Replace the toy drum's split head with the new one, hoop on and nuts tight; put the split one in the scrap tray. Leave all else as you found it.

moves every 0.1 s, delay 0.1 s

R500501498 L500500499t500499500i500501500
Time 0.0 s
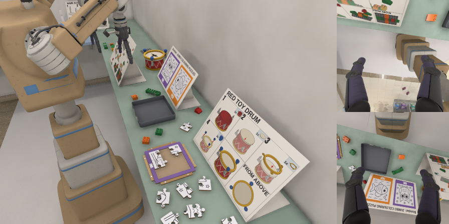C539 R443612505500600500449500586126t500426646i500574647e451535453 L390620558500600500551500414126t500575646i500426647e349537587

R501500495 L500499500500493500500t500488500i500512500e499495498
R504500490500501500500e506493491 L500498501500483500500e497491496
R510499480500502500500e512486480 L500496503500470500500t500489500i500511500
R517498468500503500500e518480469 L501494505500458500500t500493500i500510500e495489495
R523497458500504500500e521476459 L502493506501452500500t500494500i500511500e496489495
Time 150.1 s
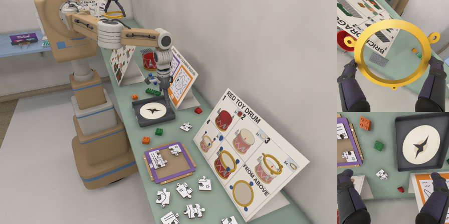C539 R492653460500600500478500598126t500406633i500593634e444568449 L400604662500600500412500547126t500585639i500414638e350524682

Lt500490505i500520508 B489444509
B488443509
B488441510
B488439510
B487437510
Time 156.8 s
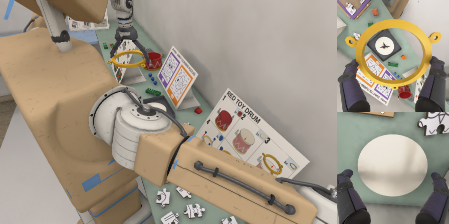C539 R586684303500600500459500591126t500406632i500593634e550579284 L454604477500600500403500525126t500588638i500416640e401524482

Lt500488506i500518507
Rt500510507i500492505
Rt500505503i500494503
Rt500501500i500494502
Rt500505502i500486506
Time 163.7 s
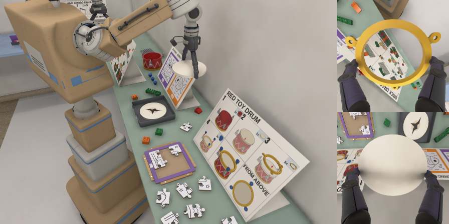C539 R518611473500600500472500596126t500419642i500580643e503531426 L395604587500600500401500517126t500587638i500415640e340524590

B528559513
B529562514
Lt500487506i500516506 B531564514
B532566515
B532567515
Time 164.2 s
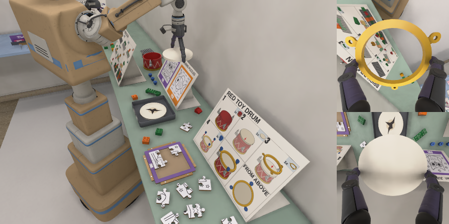C539 R505611513500600500467500594126t500419642i500580643e492531466 L377604621500600500401500512126t500587638i500415639e321524622

B532566515
B532566515
Li500518508 B531563514
B530562513
B529560513
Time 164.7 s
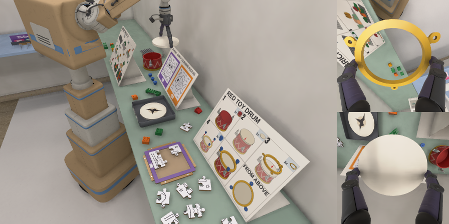C539 R491611551500600500463500593126t500419642i500580643e482531499 L358604652500600500400500507126t500586638i500415639e305524648

B527556513
B524550511
B521544510
B519539509
B516533507
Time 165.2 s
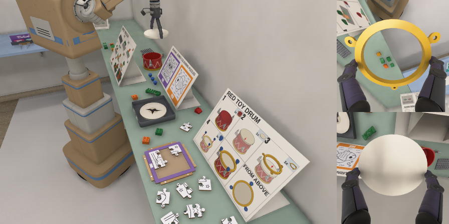C539 R477611584500600500459500591126t500419642i500580643e470531532 L339604680500600500400500503126t500586638i500415639e286524673

B513527506
B510519504
B506512503
B502505501
hold
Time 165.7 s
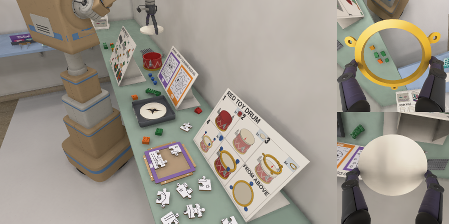C539 R470610600500600500457500590126t500419642i500580643e464531547 L330605693500600500400500501126t500586638i500415639e278524684

hold
hold
hold
hold
hold
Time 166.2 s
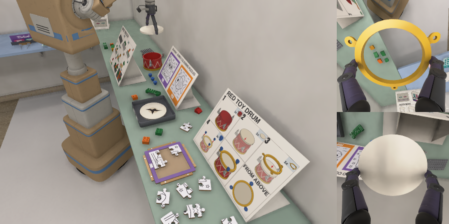C539 R470611600500600500457500590126t500419642i500580643e464531548 L330604693500600500400500501126t500586638i500415639e278524685

R499506502
R498512506
R497523512
R496533518
R496543523
R496547526
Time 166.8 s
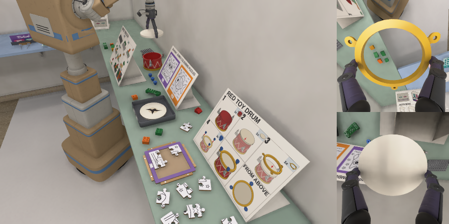C539 R469621606500600499457501590126t500419642i500580643e466537557 L330604693500600500400500501126t500586638i500415639e278524685

R495551528
R495551528e502534534
R495551528501499499500e501539531
R495549527
R495546525
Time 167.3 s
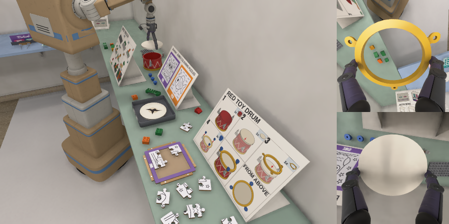C539 R467647620500600499456501590126t500419642i500580643e466555575 L330604693500600500400500501126t500586638i500415639e278524685

R496540522
R497529514
R499518505
R500509501
hold
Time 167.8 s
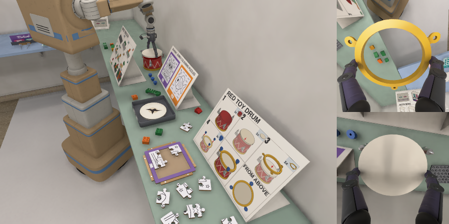C539 R466663628500600499456501590126t500419642i500580643e463564583 L330604693500600500400500501126t500586638i500415639e278524685

Lt500489505i500519508
hold
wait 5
R499503502
R498506504
R497508503
